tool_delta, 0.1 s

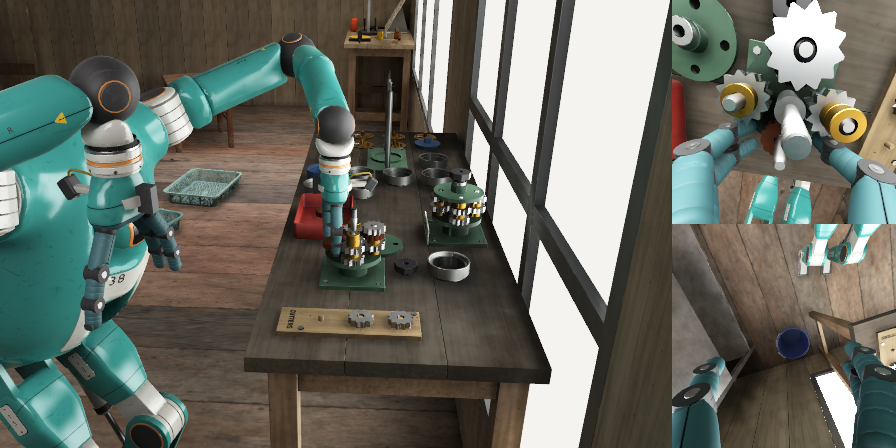R -241 386 684, 1 100 0, 33 -1 94, 126, tips 0 -75 146, 12 74 147, -12 74 147. L 1 554 1170, 0 100 0, 9 0 -100, 59, tips 0 39 145, 12 -38 146, -12 -37 146. Base. Camera 633, 0 41 91, 100 -1 0

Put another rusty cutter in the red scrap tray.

L500500500500500500484t500490500i500510500m500510500 B500500500
